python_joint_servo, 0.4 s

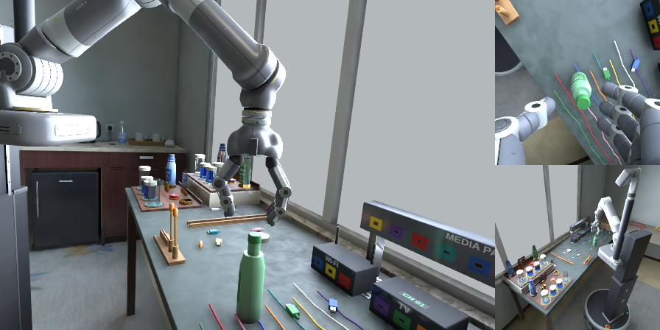R joints 5 48 -20 86 5 57 -43, 660 -202 239, 3 0 -100, 100 -9 3, 67, tips 0 -46 176, 30 44 178, 0 44 178, -30 43 178. Torso joints 878. Base. Camera 628 -779 421, 3 99 -15, 100 -2 8
arm.servo_j([0.090, 0.829, -0.352, 1.493, 0.089, 1.002, -0.746])
arm.gripper.move(0.067)
arm.move_thumb(0.000, -0.046, 0.176)
arm.move_index(0.030, 0.044, 0.178)
arm.move_middle(0.000, 0.044, 0.178)
arm.move_ring(-0.030, 0.043, 0.178)
torso.move(0.878)
base.move(0.000, 0.000, 0.000)

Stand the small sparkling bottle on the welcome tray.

arm.servo_j([0.108, 0.884, -0.367, 1.433, 0.118, 1.007, -0.778])
arm.move_ring(-0.030, 0.044, 0.178)
